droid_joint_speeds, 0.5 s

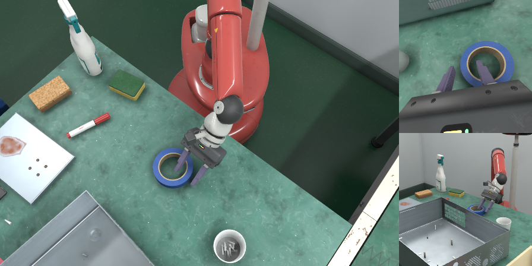R joints 29 5 24 103 -47 45 -112, 578 -168 30, 48 -53 -69, -74 -68 0, 50. Torso joints 195. Camera 911 -165 1047, -41 4 -91, 10 99 0

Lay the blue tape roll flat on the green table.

[0.00, 0.04, -0.01, 0.00, -0.04, -0.03, 0.03, 0.54, 0.000]
